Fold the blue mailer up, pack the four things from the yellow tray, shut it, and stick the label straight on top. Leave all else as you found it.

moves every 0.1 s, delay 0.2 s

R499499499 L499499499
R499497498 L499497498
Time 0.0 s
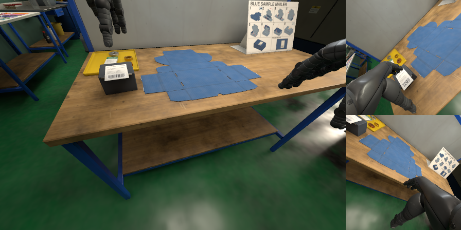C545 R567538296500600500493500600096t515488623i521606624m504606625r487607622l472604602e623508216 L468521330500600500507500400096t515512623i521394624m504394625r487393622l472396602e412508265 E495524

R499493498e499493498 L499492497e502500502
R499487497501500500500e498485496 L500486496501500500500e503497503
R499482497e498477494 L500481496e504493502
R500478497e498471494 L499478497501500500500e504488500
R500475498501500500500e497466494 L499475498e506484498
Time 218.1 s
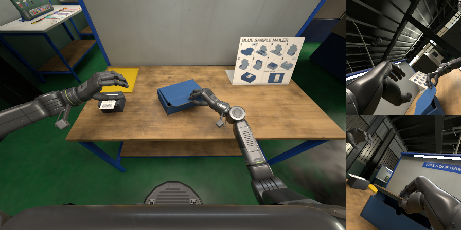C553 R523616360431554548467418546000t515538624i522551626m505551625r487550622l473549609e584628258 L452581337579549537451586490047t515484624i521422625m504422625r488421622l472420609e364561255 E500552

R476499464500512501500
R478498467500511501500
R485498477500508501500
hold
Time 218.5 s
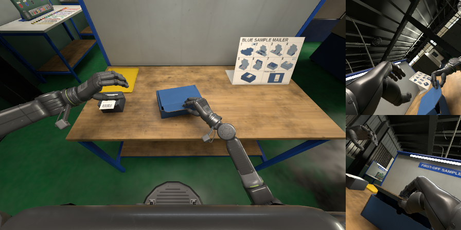C553 R514616348440553559476417550000t515538624i522551626m505551625r487550621l473549609e580633242 L452581337579549537451586490047t515484624i521422625m504422625r488421622l472420609e364561255 E500552

hold
Rt503520492m500495497r500498499
hold
hold
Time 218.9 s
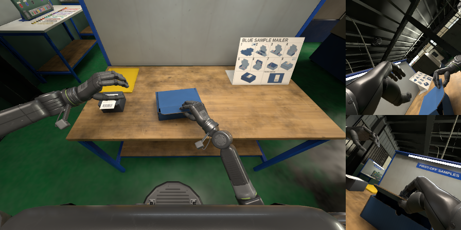C553 R512616344442553562479417551000t516538624i522551626m505551625r487550621l473549609e571635234 L452581337579549537451586490047t515484624i521422625m504422625r488421622l472420609e365561255 E500552

hold
Re515496505
Re530492510
R502501501e537489513
R502501501499500500500e531489513
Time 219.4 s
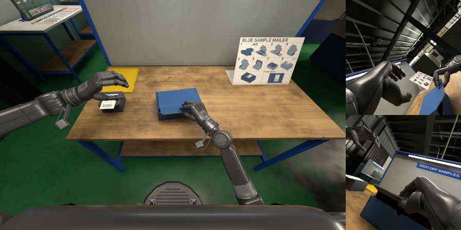C553 R512616344442553562479417551000t516538624i522551626m504551625r487550621l473549609e573635234 L452581337579549537451586490047t515484624i521422625m504422625r488421622l472420609e365561255 E500552

Re525490512
Re521491511
Re518492510
Re516492509
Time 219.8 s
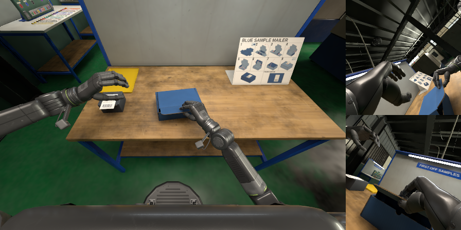C553 R512616344443553562479417552000t516538624i522551626m504551625r487550621l473549609e586631239 L452581337579549537451586490047t515484624i521422625m504422625r488421622l472420609e364561255 E500552

Rt501520492e514492508
Re512493507
Re511493507
Re511493507
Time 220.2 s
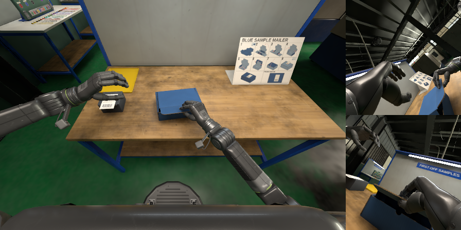C553 R512616344443553562479417552000t516538624i522551626m504551625r487550621l473549609e592628242 L452581337579549537451586490047t515484624i521422625m504422625r488421622l472420609e364561255 E500552

R497500493500502500500
R490500481500507500500
R484499469499510501500
R482498464499512501500e449520447
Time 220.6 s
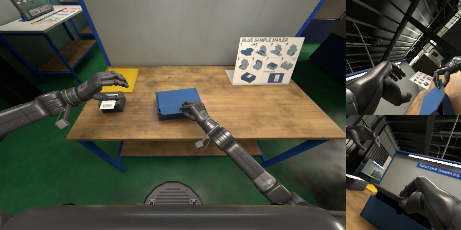C553 R512616343443553563479417552000t515538624i522551626m504551625r487550621l473549609e595626244 L452581337579549537451586490047t515484624i521422625m504422625r488421622l472420609e364561255 E500552

R484494467497511500500e454513455
R486489474495508500500e463508470
R491482486491505500500
R496476500487502500500
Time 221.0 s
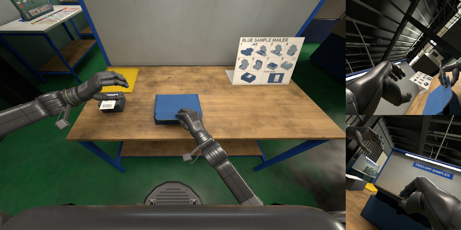C553 R506616332452554569487418555000t515538624i522551626m504551625r487550621l473549609e578633226 L452581337579549537451586490047t515484624i521422625m504422625r488421622l472420609e365561255 E500552

R500478506488501500500
R501487505492500500500
hold
hold
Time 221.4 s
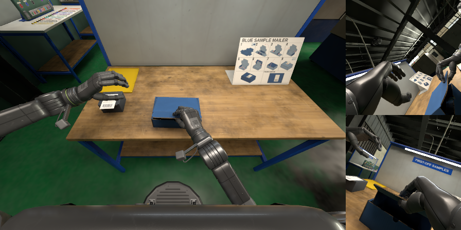C553 R503608330456563564490426566000t515538624i522551626m504551625r487550621l473549609e572635231 L452581337579549537451586490047t515484624i521422625m504422625r488421622l472420609e365561256 E500552

hold
Rt501510497i499493498m500498499r501499499
Rt500499500i500499500m500499500r500499500
Ri500501500m500501500r500501500l500501500
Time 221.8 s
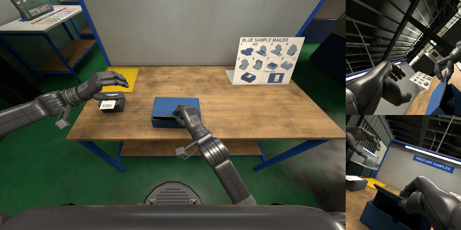C553 R503608330456565562490428569000t515538624i522551626m504551625r487550621l473549609e571635233 L452581337579549537451586490047t515484624i521422625m504422625r488421622l472420609e365561255 E500552

Rt500499500i500502500m500502500r500502500l500502500
Rt500499500i500506501m500503500r500503500l500503500
Rt500499499i500501499m500503500r500504500l500504500
Rt500493499i501515499m500510500r500510500l499512500
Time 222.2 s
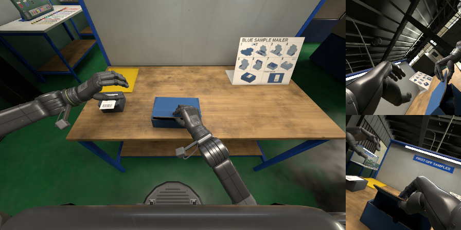C553 R503608330456565562490428569002t515535625i521551626m504552625r487551621l473550609e571635233 L452581337579549537451586490047t515484624i521422625m504422625r488421622l472420609e365561255 E500552

Rt500486499i501523497m500514500r500514500l499516500
Rt500482500i500526497m500518500r500517500l499518500
Rt500482500i499519499m500518500r500518500l500519500
Rt500483500i499515501m500514500r500519500l498521500
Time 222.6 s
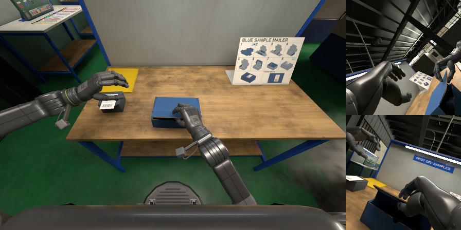C553 R503608330456565562490428569018t515528624i522561625m504562625r487561621l472561610e571635233 L452581337579549537451586490047t515484624i521422625m504422625r488421622l472420609e365561255 E500552

Rt500485500i500513501m500516500r501515501l500519499
Rt500491500i500510501m500512500r500513500
Rt500497500
Rl501502499
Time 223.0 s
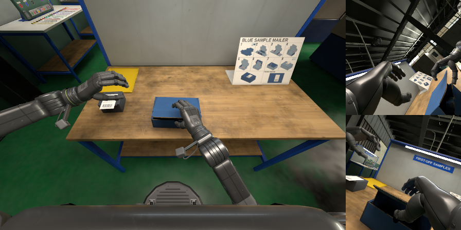C553 R503608330456565562490428569062t515507624i521585625m504582625r487583622l471587610e571635233 L452581337579549537451586490047t515484624i521422625m504422625r488421622l472420609e365561255 E500552

Rr500501500
hold
Rl500499500
hold
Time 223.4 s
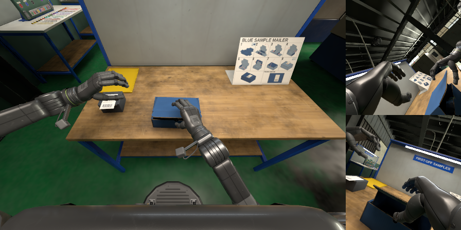C553 R503608330456565562490428569072t515503624i521591625m504590625r487591622l473592608e571635233 L452581337579549537451586490047t515484624i521422625m504422625r488421622l472420609e365561255 E500552

Rl500498501
R502498499496499500500
R504495496489497500500
R505492494483495500500l500501500
R506491493480494500500
R506491493480494500500
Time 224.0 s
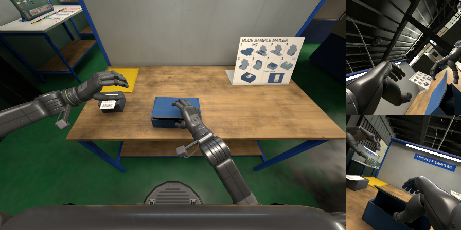C553 R504607329455568557489432573072t515503624i521591625m504590625r487591622l473591609e573635236 L452581337579549537451586490047t515484624i521422625m504422625r488421622l472420609e365561256 E500552

R507490493480493499500
R510489493481491498500
R513487493483489498500
R516485494484488498500
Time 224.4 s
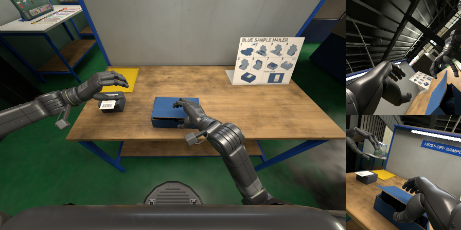C553 R505604325451580533482453587072t515503624i521591625m504590625r487591622l473591608e575633250 L452581337579549537451586490047t515484624i521422625m504422625r488421622l472420609e365561255 E500552

R517484495485487497500 L503499500
R517484503490486496500 L507500500500499500500
R517484515498486495500 L513501499499499500500
R518485528505486494500 L518502499499498500500
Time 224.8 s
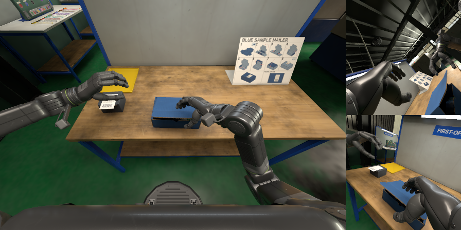C553 R510600322450586511470471591072t515503624i521591625m504590625r487591622l473591608e581626265 L452581337579549537451586490047t515484624i521422625m504422625r488421622l472420609e365561255 E500552

R518487536509485493500 L522502499499497500500
R517491539512485493500 L525502499499497501500
R515496538513485493500 L527502498499497501500
R513502537513485493500 L528502498499497500500
